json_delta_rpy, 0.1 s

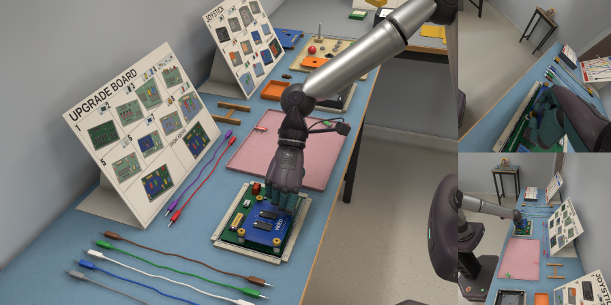R 447 146 33, 0 0 -100, -11 99 0, 5, tips 18 31 107, 18 59 108, 6 43 74, -10 40 66, -22 39 59. Base. Camera 276 859 693, 33 -75 -57, -92 -39 -3

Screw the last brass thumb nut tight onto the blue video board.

{"arm": {"position": {"x": -0.4, "y": -0.3, "z": 0.2}, "rotation": {"roll": -0.2, "pitch": 0.3, "yaw": 3.1}, "grip": 0.04, "thumb": {"thumb_x": 0.1, "thumb_y": 1.9, "thumb_z": -0.9}, "index": {"index_x": -0.5, "index_y": 1.7, "index_z": -0.6}}}
